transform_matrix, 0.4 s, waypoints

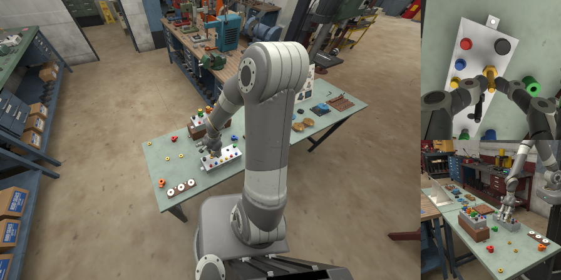R 465 98 111, 3 3 -100, 77 63 4, 6, tips 0 -15 175, 30 105 172, 0 14 177, -30 101 174. Base. Camera 14 150 867, 59 -6 -81, -9 -100 0
matrix: -0.634 0.772 0.034 0.465 0.773 0.634 0.029 0.098 0.001 0.044 -0.999 0.111; gripper: 0.006; thumb: 0.000 -0.015 0.175; index: 0.030 0.105 0.172; middle: 0.000 0.014 0.177; ring: -0.030 0.101 0.174
base: 0.000 0.000 0.000

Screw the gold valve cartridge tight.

matrix: 0.196 0.980 0.043 0.466 0.981 -0.196 -0.006 0.100 0.003 0.044 -0.999 0.113; gripper: 0.000; thumb: 0.000 0.013 0.160; index: 0.030 0.104 0.173; middle: 0.000 -0.027 0.152; ring: -0.030 0.096 0.176
base: 0.001 0.000 0.000
